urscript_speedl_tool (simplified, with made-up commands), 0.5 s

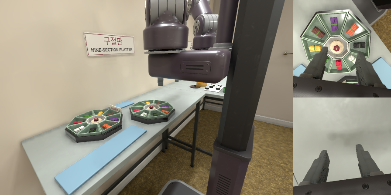R 244 218 1034, 0 100 1, -54 1 -84, 55. L 74 172 754, 0 100 0, -4 0 -100, 57. Base. Camera 372, -1 33 94, 100 4 0

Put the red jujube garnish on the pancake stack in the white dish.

halt
